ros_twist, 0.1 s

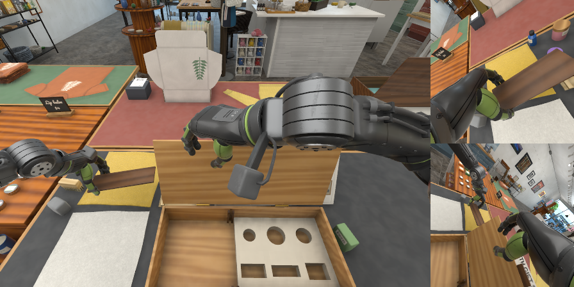R 371 22 361, 24 18 -95, 54 79 29, 34, tips 15 22 124, 24 71 125, 6 71 125, -10 41 66, -22 39 59. L 478 361 129, -9 -14 -99, -98 -14 11, 64, tips 15 -7 125, 24 -87 126, 7 -87 125, -10 -43 56, -22 -42 51. Base. Head 0 43. Camera 106 2 640, 73 0 -68, 0 -100 0

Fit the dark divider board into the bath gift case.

right_twist: {linear: {x: 0.021, y: 0.134, z: -0.058}, angular: {x: 0.19, y: -0.25, z: 0.02}}
right_gripper: {position: 0.034}
right_thumb: {thumb_x: 0.000, thumb_y: 0.000, thumb_z: 0.000}
right_index: {index_x: 0.000, index_y: 0.000, index_z: 0.000}
right_middle: {middle_x: 0.000, middle_y: 0.000, middle_z: 0.000}
right_ring: {ring_x: 0.000, ring_y: 0.000, ring_z: 0.000}
right_little: {little_x: 0.000, little_y: 0.000, little_z: 0.000}
left_twist: {linear: {x: -0.037, y: -0.026, z: 0.046}, angular: {x: -0.41, y: 0.29, z: 0.46}}
left_gripper: {position: 0.050}
left_thumb: {thumb_x: 0.000, thumb_y: 0.000, thumb_z: 0.000}
left_index: {index_x: 0.000, index_y: 0.000, index_z: 0.000}
left_middle: {middle_x: 0.000, middle_y: 0.000, middle_z: 0.000}
left_ring: {ring_x: 0.000, ring_y: 0.000, ring_z: 0.000}
left_little: {little_x: 0.000, little_y: 0.000, little_z: 0.000}
cmd_vel: {linear: {x: 0.000, y: 0.000}, angular: {z: 0.00}}
head: {pan: 0.00, tilt: 0.00}
